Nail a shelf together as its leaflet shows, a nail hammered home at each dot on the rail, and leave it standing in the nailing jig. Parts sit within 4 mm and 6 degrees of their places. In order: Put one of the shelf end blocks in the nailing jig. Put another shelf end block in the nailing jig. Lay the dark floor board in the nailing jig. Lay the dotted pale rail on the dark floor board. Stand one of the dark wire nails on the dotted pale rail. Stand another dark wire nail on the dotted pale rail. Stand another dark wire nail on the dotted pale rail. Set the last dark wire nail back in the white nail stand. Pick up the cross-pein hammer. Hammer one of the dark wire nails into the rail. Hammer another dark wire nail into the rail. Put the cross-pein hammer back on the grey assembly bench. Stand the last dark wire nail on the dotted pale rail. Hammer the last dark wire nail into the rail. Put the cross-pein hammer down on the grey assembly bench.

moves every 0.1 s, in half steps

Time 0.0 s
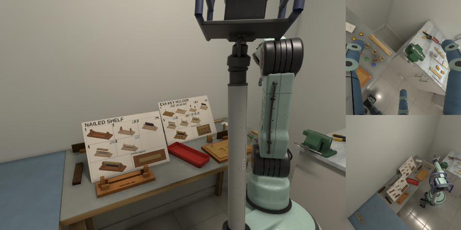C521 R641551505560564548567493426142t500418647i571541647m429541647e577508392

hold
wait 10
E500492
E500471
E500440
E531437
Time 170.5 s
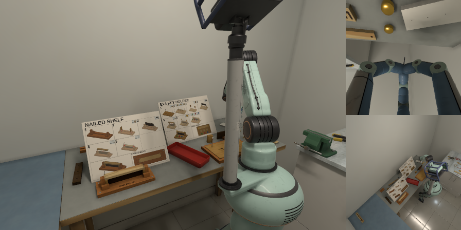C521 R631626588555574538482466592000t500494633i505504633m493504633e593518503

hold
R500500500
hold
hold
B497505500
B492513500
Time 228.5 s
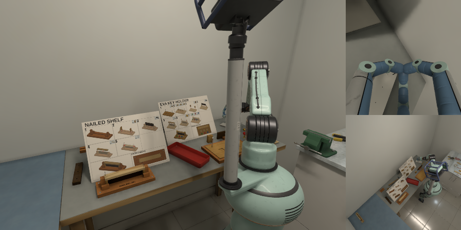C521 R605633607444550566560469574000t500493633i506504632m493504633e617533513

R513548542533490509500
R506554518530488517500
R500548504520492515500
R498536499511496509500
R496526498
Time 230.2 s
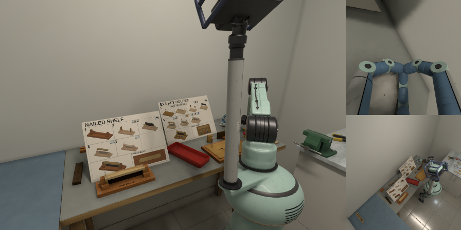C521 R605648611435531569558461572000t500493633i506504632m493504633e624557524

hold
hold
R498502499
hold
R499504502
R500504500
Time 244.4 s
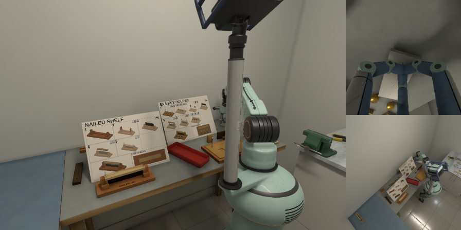C521 R608651609500600500579500562000t500494631i505503632m493502632e601557528

Rt500490501i508505501m493505501
hold
hold
Rm498502500
hold
Rm500501500
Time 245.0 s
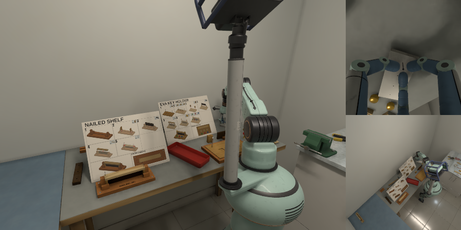C521 R608651609500600500579500562015t500484632i513508633m487508633e601557528

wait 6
R498502499
R497504497
hold
hold
hold
hold
R499502502
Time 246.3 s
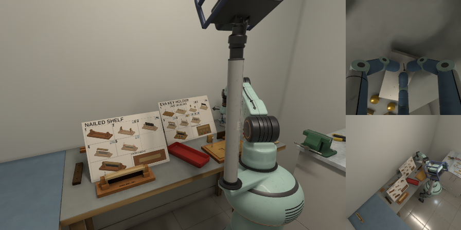C521 R608651609500600500579500562015t500484632i513508633m487508633e600557528

hold
R500500500
hold
hold
hold
Rt500505500i496497500m504497500
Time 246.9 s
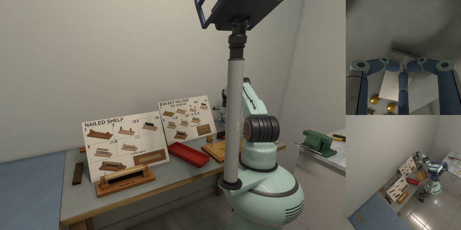C521 R608651609500600500579500562014t500484632i513508633m487508633e600557528

hold
Rt500505500i496497500m504497500
Rt500504500i495497500m505498500
Rt500504500i495498500m505498500
Rt500504501i495498500m505498500
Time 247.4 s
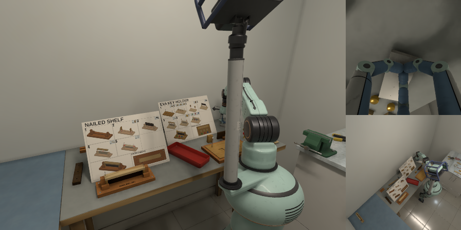C521 R608651609500600500579500562000t500492633i507504634m493504634e600557528

Rt500502499i496498497m504498497
Rt500507494i490494490m510494490
Rt500511489i484490483m516490483
Rt500512489i483491483m517490483
Rt500509493i485493487m514492487
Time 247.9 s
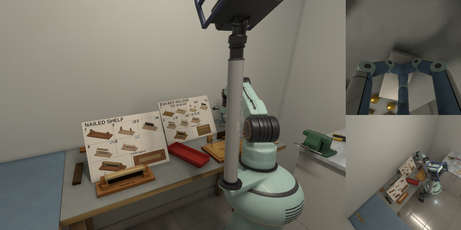C521 R608651609500600500579500562000t500494631i506502631m495503631e600557528

R500500500i484493487m515492487
R500492500t500510492i484492486m515492486
R500478500i483492485m516491485
R500464500
R500462500
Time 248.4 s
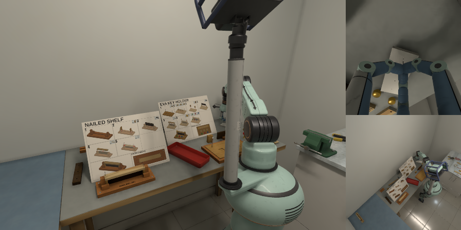C521 R608645609500600500579500562000t500494631i506502632m495503631e600554527

R500464500
R500474500
hold
hold
hold
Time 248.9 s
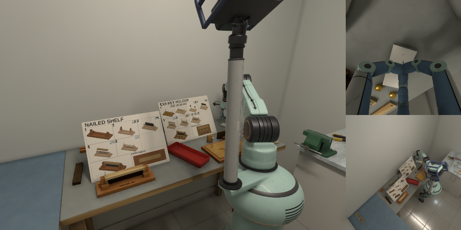C521 R608641609500600500579500562000t500494631i506502632m495503631e600552526

R495482470496502500500
R489464437492502499500
R484448413488502497500
R480442396486502498500
R480440392485502500500
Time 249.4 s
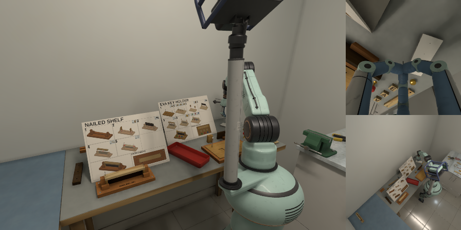C521 R604629588501600492580505560000t500494631i506502632m495503631e598533516

R476440390483500499500
R471444393484498498500
R464448390484498498500
R454454392486496498500
R446456391486492498500
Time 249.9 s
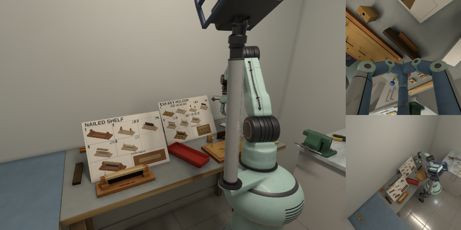C521 R594615558503598480578510561000t500494631i506502632m495503631e593513497

R442462395488490497500
R435466395488486497500
R431468395490482498500
R428470396492480499500
R426474397492476499500
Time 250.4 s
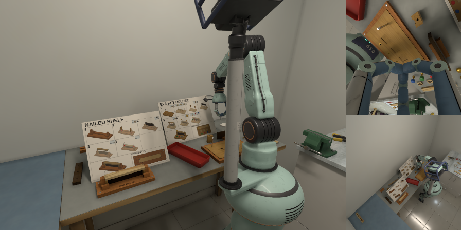C521 R576607530509596474568513572000t500494631i506502632m495503631e587501477

R423476399492474499500
R421478400494470500500
R420482401496468498500
R417484403496464498500
R414484405497462501500
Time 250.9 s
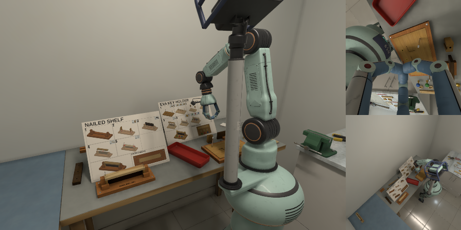C521 R554601503519595475543514589000t500494631i506502632m495503631e585496460

R410486404497460501500
R409488406497460501500
R409490408497460501500
R406494409498460504500
R403496412498462504500
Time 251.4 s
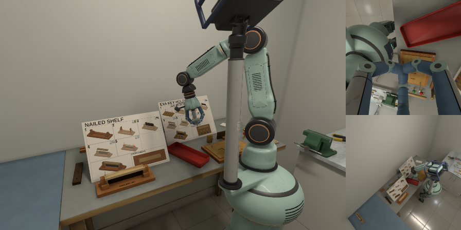C521 R532599481526595483511514598000t500494631i506502632m495503631e581495454

R404498414500464504500
R399500415500466504500
R398502416500470504500
R399504419502474505500
R398506423502476505500
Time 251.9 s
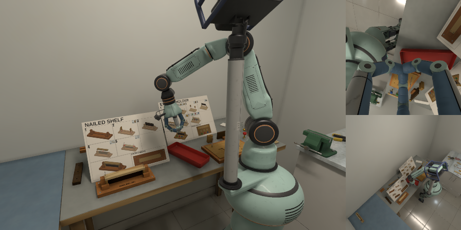C521 R503599457527596495479511597000t500494631i506502632m495503631e565499452

R393510423501480507500
R392514427501482509500
R391516429502486510500
R391520433502490512500
R388526440501492513500
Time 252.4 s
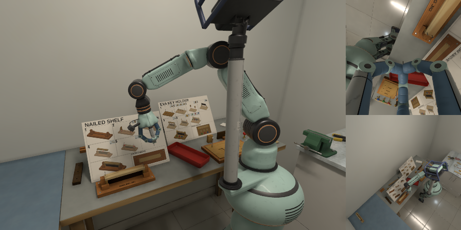C521 R474603438520598500465507593000t500494631i506502632m495503631e544509444

R385530448501496513500
R384538456503498514500
R385544465502500516500
R384548471499504517500
R383552475499504517500
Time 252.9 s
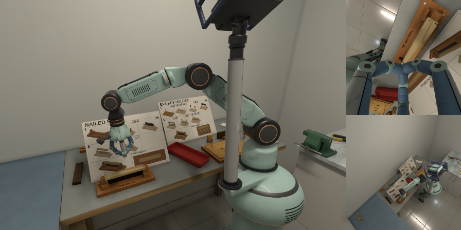C521 R443614428508600502465502594000t500494631i506502632m495503631e523528437

R386554478501504518500
R397556481502504516500
R432554487502504512500
R466546494499502508500
R487526499
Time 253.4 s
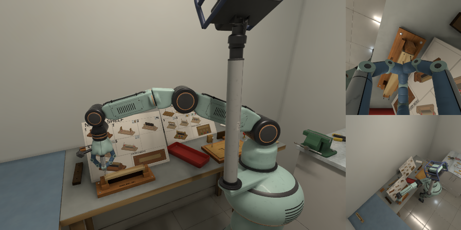C521 R424627425499600502467498594000t500494631i506502632m495503631e510550433

hold
hold
hold
R499502502
R498502504
hold
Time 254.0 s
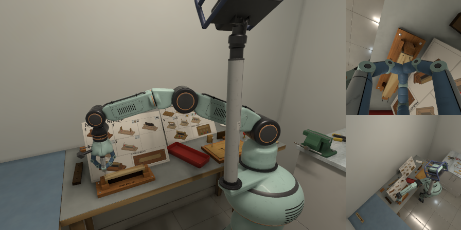C521 R424628425498600502467498594000t500494631i506502632m495503631e510551433

R498510499
R500558500
R500596500
R500566500
R503530499501500498500t500509494i485493488m514492488
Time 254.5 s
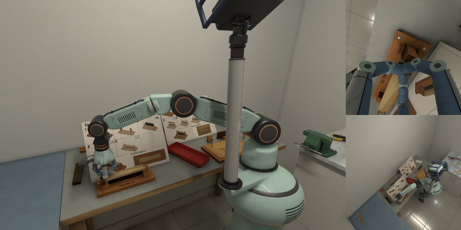C521 R424640425498600502467498594000t500495629i506500630m496502630e508555433

R498502499t500509494i484494488m514492488
R500492500t500510493i483494487m515491487
R499492502
Ri482493485
Rt500511492m515490486
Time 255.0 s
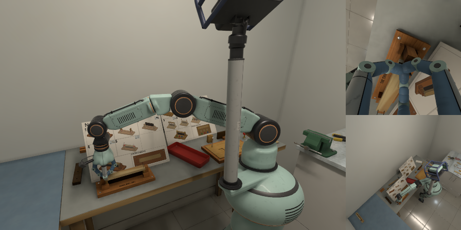C521 R424639425499600502467498594000t500494631i507501632m496504631e508555433

hold
hold
R501498498m515490485
R502496496
R502494496
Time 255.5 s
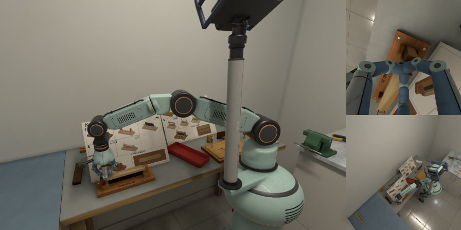C521 R424638425498600502467498594000t500494631i507501632m496504631e508555433

R501492498t500508495i486495490m511492490
Rt500503498i491499495m506495495
R500498500t500499500i497502498m501499499
Rt500499500i497502498m500499499
Rt500499500i497502498
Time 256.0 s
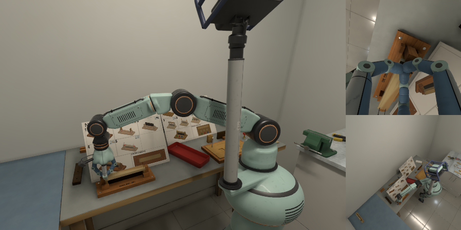C521 R424637425499600502467498594000t500492632i508502632m495505632e509554433

hold
hold
R500496500
R500492500t500501500i496501499
R500492500
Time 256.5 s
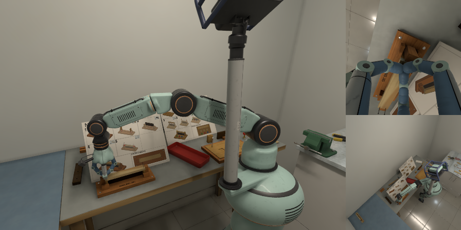C521 R424637425499600502467498594000t500491632i508503632m494504632e509554433

Rm503499498
Rt500501499
hold
R500498500t500502499
R501488498
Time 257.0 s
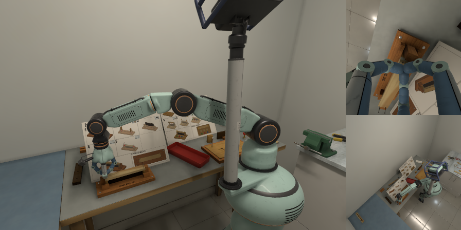C521 R424636425499600502467498594000t500492632i507504633m494505632e509554433

R501476498
R501462498
R501456498
R503472499
hold
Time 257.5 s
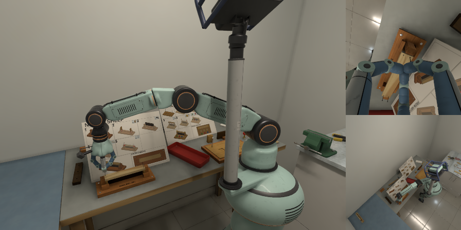C521 R424627424498600502467498594000t500492632i507504633m494505632e510550433

Rt500502500
hold
hold
R500490500m502499499
R500480500500498500500t500493505i506505505m494503505
R502478501500488500500t500472513i524515512m476514512
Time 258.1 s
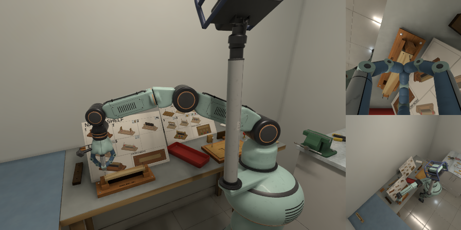C521 R424625424498600502466498594007t500489635i510507636m491507635e511549433

R506482500498476499500t500458513i536522513m466519512
R510484502499470497500t500465508i535520508m468518509
R510486502499468497500i527514502m480511503
R508486501498468499500i517508499
R510486502498468499500i510504499m497501500
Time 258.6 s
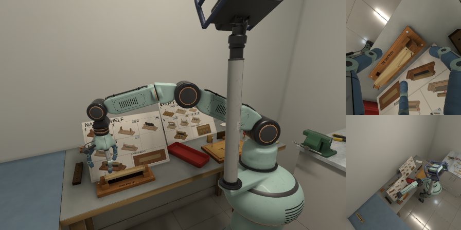C521 R427620425499600500440499580094t500449647i553531646m456527647e512545433

R510486502501470498500t500499499i504501499
R508486501501472498500i500499500
R504492500498482499500i496497500
R502498501i495496500
Ri494496500
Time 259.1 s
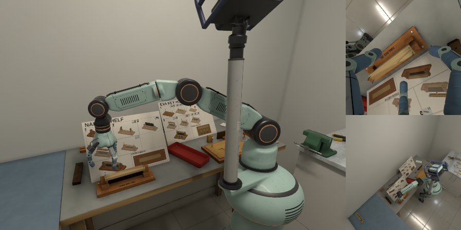C521 R428618425500600500428500569093t500448646i551528646m455527647e514543434

Ri494497500
Ri495497500
Ri496498500
Ri497499500
hold
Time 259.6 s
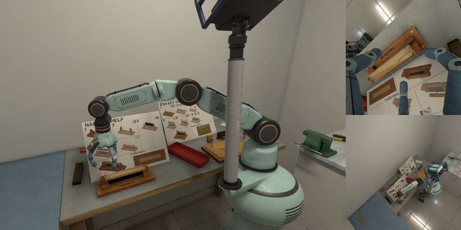C521 R428618425500600500428500569088t500448646i545525646m455527647e514543434

Ri498500501
hold
hold
R502500501 B500501500
R504500502i501501500 B500502500
